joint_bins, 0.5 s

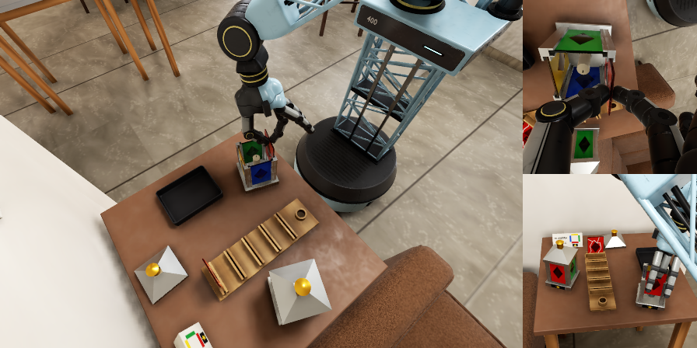R joints -39 54 -60 111 67 65 146, 664 11 179, -4 22 -98, -93 36 11, 0, tips 0 -11 176, 30 110 168, 0 11 178, -30 111 167. Torso joints 589. Camera 949 326 718, -31 -39 -87, -76 65 -2

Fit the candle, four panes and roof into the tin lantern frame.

134 138 138 128 140 121 120 0 128 128 128 128 128 128 128 128 128 128 128 128 128
